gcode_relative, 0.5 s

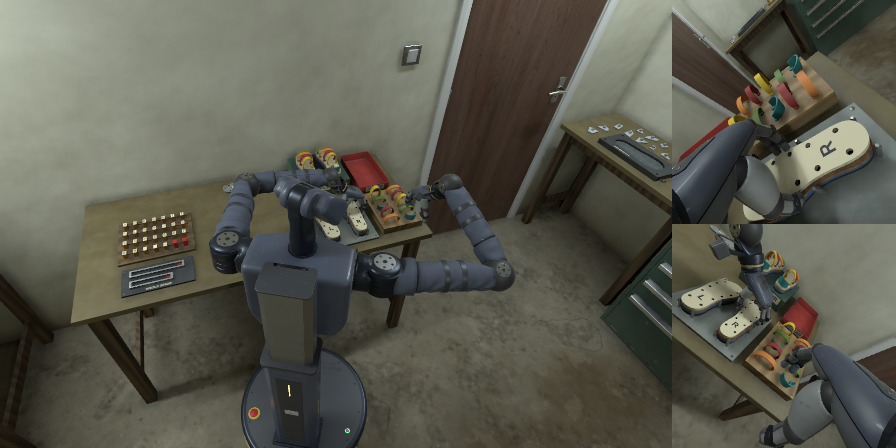R 461 -331 169, 0 0 -100, 82 57 0, 82, tips 15 -2 124, 24 95 125, 6 95 125, -10 41 66, -21 39 59. L 580 -92 20, 1 -1 -100, -54 84 -1, 56, tips 15 -10 124, 24 -80 125, 6 -83 125, -10 -42 57, -22 -41 52. Base. Camera -649 -174 1143, 71 9 -70, 16 -99 4

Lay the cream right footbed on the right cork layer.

T1 G91 G1 X0.0 Y0.0 Z0.0 A0.0 B0.0 C0.0 S81.7
T2 G91 G1 X0.3 Y-0.1 Z-3.8 A0.0 B0.0 C0.0 S41.6
T2 M100 (thumb) -0.4 5.0 0.2
T2 M100 (index) 0.1 -1.8 0.7
T2 M100 (middle) 0.7 -2.8 0.7
